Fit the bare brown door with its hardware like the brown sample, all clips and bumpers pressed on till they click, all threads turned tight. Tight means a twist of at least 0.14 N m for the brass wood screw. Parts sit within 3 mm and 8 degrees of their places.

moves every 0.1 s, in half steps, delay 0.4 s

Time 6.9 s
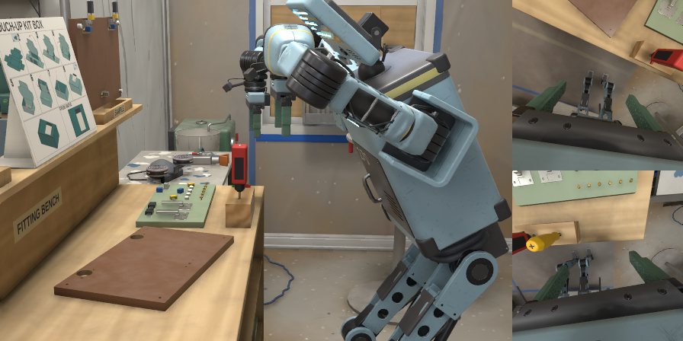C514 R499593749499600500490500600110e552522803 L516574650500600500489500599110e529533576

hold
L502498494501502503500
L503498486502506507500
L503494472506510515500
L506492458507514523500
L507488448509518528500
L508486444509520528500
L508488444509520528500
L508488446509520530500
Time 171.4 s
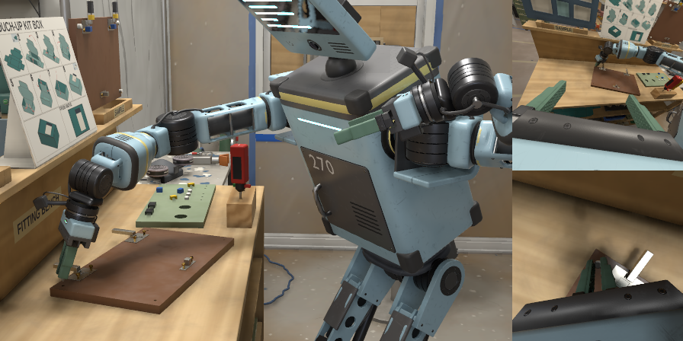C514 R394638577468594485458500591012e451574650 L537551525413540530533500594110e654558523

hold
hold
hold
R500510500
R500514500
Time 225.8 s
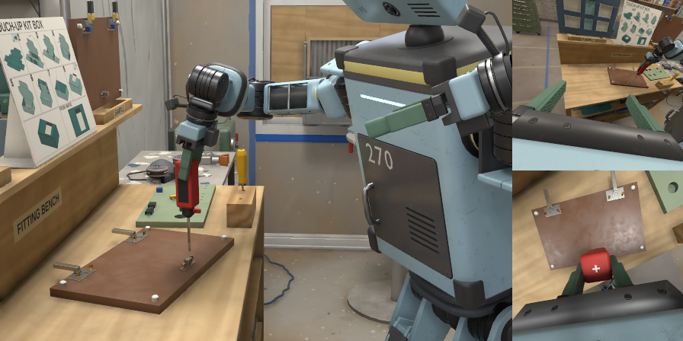C514 R460592611476596510533498594043e499558675 L539535455419540542546500589110e657539435

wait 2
R501504498
R501510498
R501510498
R500508500
R500508500
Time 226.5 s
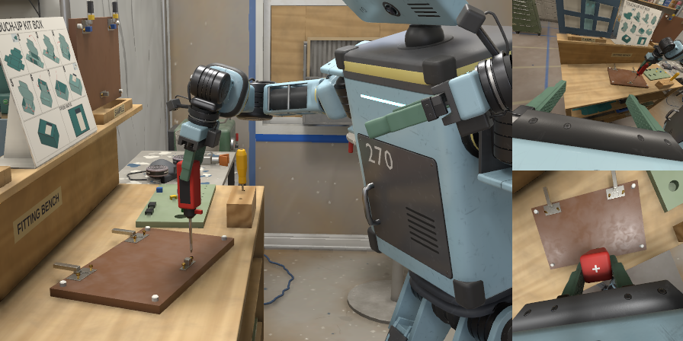C514 R461592610476596510533498594043e499558675 L539535455419540542546500589110e657539435

R500510500
R500510500
R500512500
hold
hold
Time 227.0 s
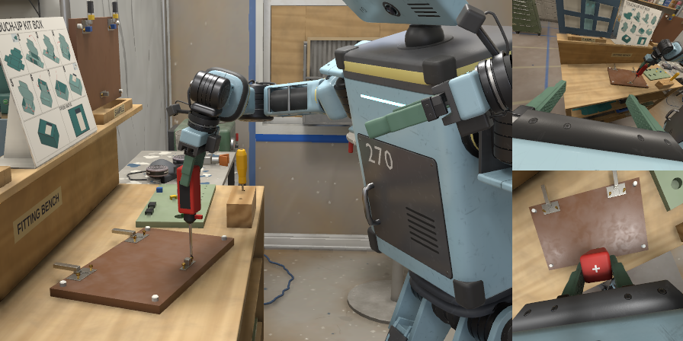C514 R461595610476596510533498594043e499559675 L539535455419540542546500589110e657539435

hold
hold
hold
hold
hold
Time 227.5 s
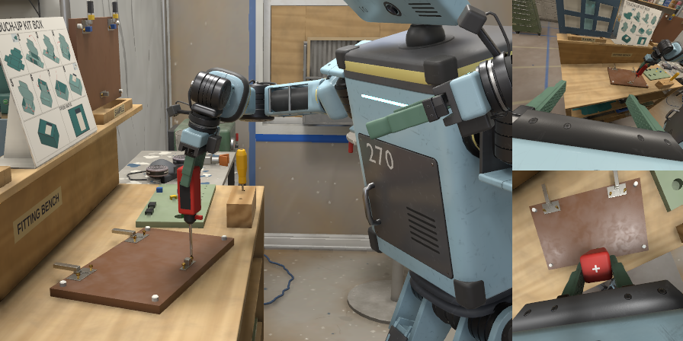C514 R461595610475596510532498595043e500560675 L539535455419540542546500589110e657539435

hold
R500516500
R500522500
hold
R499522502
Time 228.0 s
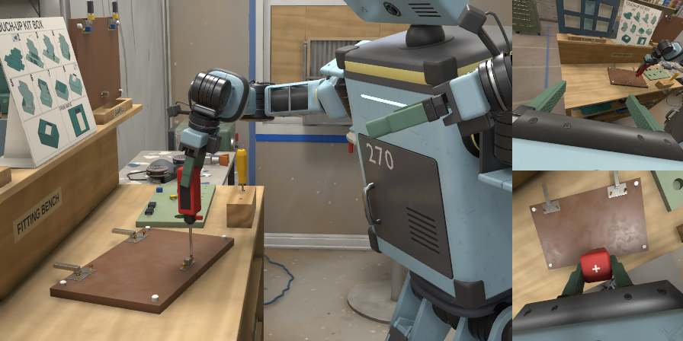C514 R461595610475596510532499595043e500560675 L539535455419540542546500589110e656539435

hold
R499522502
hold
R499522502
hold
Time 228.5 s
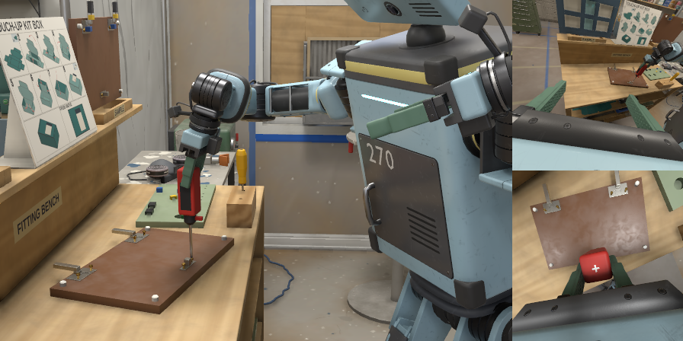C514 R461596610475596509532499595042e500560675 L540535455418540542546500589110e657539435

R499522502
hold
R499522502
hold
R499522502
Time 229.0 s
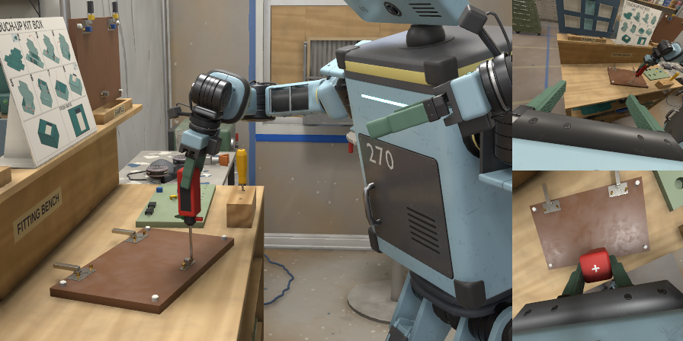C514 R461596610475596509532499595042e500560675 L540535455418540542546500589110e656539435

hold
R499522502
hold
R499522502
hold
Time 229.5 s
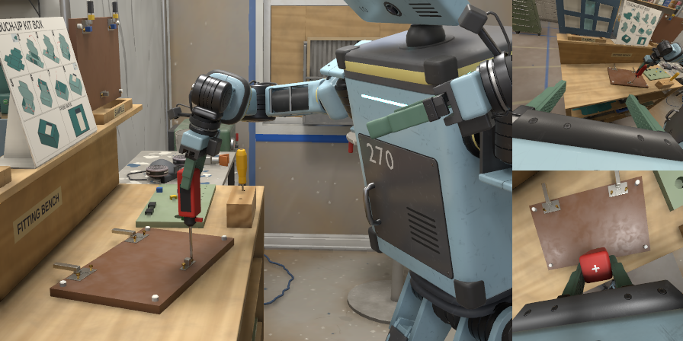C514 R461597610475596509533499595042e500560676 L540535455418540542546500589110e656539435

hold
R499522502
hold
hold
R499520504501498498500
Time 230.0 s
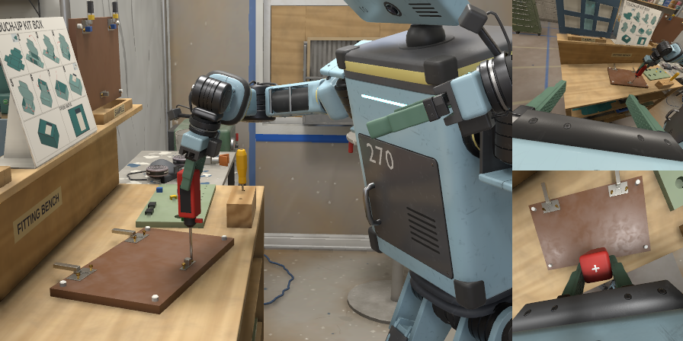C514 R461597610475596510532499595042e500560675 L540535455418540542546500589110e657539435

R499518504501494498500
R499510502
R499500502
R499490502501498498500
R500478500
R500466494
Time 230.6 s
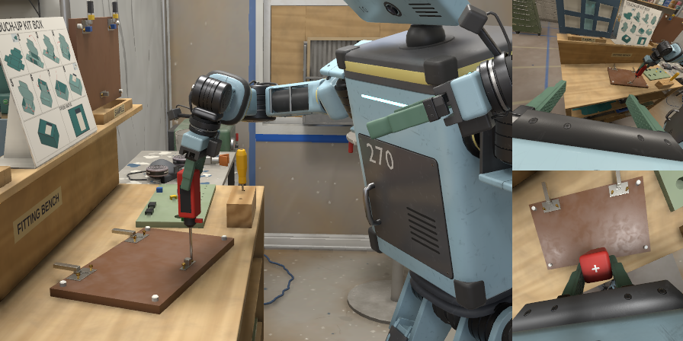C514 R461597610475596509531499595042e500560676 L540535455418540542546500589110e657539435

R495464484500502500500
R487476468500504500500e469494466
R483488456500506500500e465490459
R487500462e472492465
R492504474499502502500e484494480
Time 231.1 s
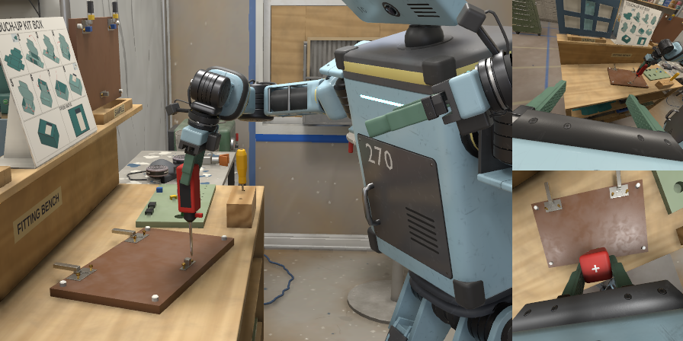C514 R461593609475596509529499596042e499559675 L539535456418540542546501589110e657539435

R497510489e492496491
R499504496e498492499
R500506500e500496500
Re500498500
hold
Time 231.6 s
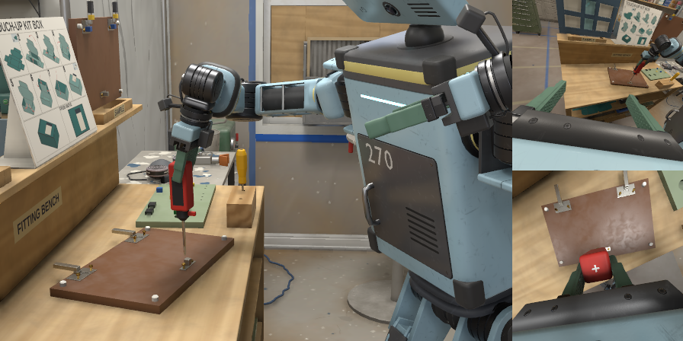C514 R458591601476597510533499594042e492558667 L539535455419540542546500589110e656539435

R502500501
hold
hold
hold
R501506498
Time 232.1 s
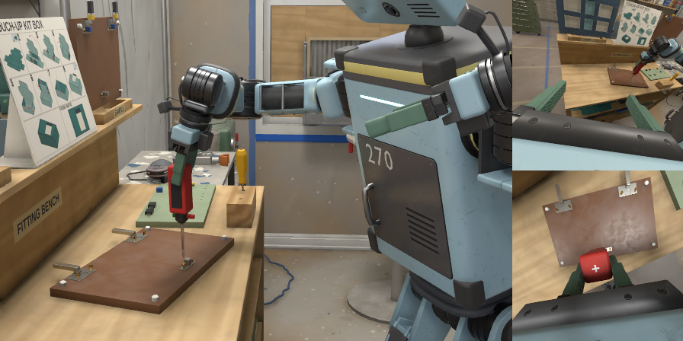C514 R457592600475596510533499594042e492557667 L539535455418540542546500589110e657539435

R501512498
R501512498
R501510498
R501510498
R500510500
R502510501
R500514500
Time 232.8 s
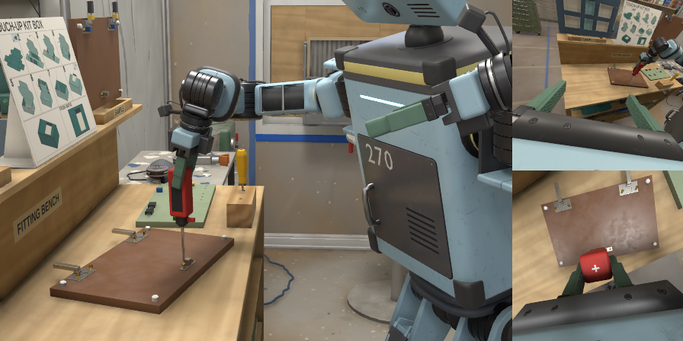C514 R457594600475596510533499594042e492558667 L539535455418540542546500589110e657539435

R500516500501500498500
hold
hold
hold
R501514503501502498500
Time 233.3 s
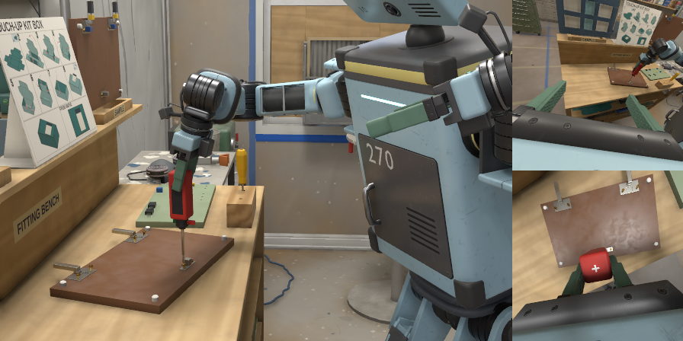C514 R458595600475596510533499594042e492558667 L540535455418540542546500589110e657539435

hold
R499518502
R499524502
hold
R501526503
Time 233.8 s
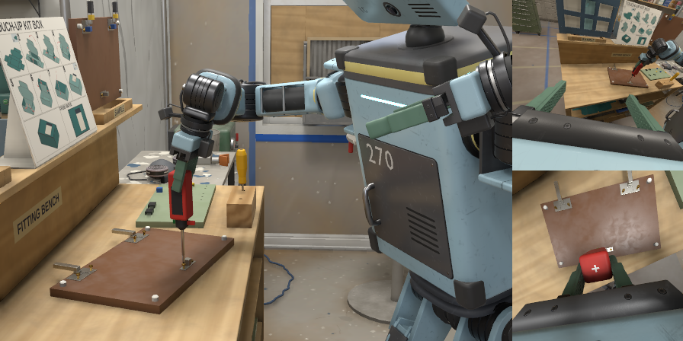C514 R458595599475596510532499595042e492558667 L539535455419540542546500589110e656539435

hold
R499526502
R499526502
R499526502
R499526502
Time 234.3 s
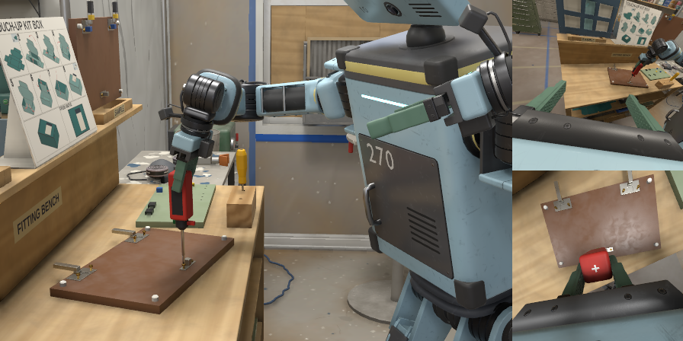C514 R458595599474596510532499595042e492558667 L540535455418540542546500589110e656539435

R499526502
R499526502
hold
R499526502
R499526502
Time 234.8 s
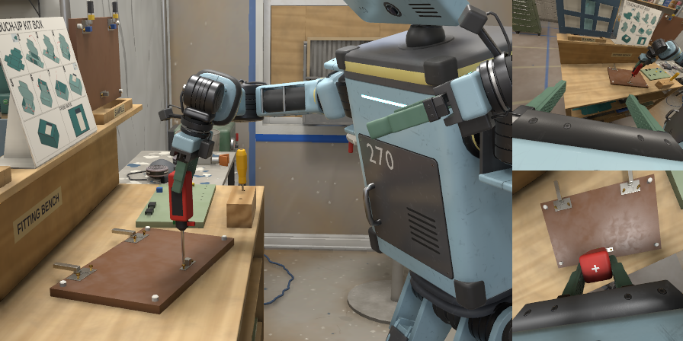C514 R458596599474596510532499595042e492559667 L540535455418540542546500589110e656539435

R501526503
R501526503
R499526502
R499526502
R499526502
